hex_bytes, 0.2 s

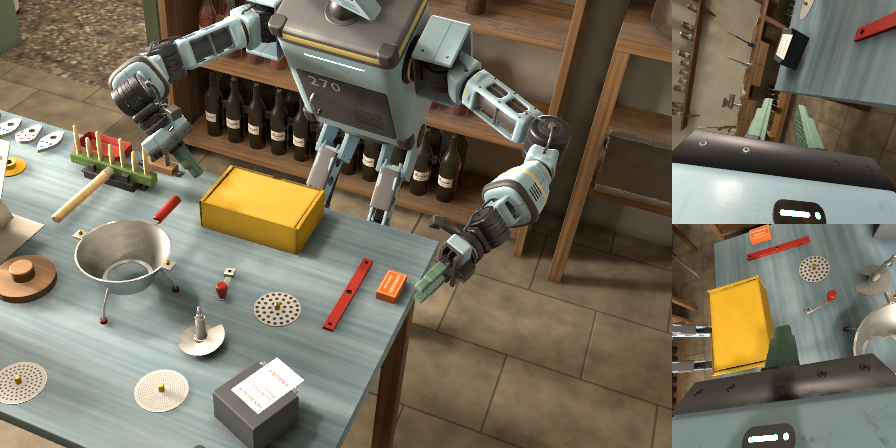R -259 1051 1443, 62 74 -26, -39 1 -92, 0. L 225 1119 1159, -70 28 -66, 9 95 31, 33. Base. Camera 1265, 3 64 77, 100 -5 0

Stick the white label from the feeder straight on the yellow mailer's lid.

800800800800800800FFF6C87C986D8547507D1B38800800800
